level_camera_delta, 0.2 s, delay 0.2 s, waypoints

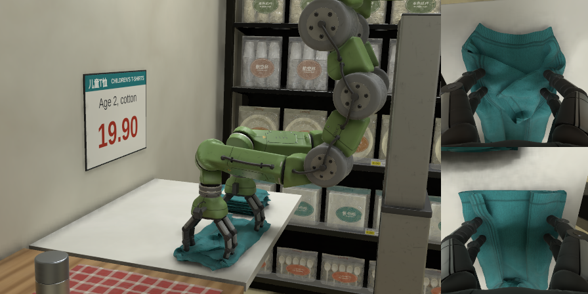R 73 525 1502, 0 100 1, 92 0 -39, 109, tips 18 -63 147, 18 63 146, -18 62 147, -18 -62 146. L -17 525 1285, 0 100 0, -92 0 39, 98, tips 18 57 147, 18 -58 146, -18 -58 146, -18 57 147. Base. Camera 544, 1 19 98, 100 -3 0

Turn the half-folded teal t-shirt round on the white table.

R507500496500513500501t500500500i500500501m500500500r500499501 L483501509500513500501t500501499i500500500m500502500 B500501500
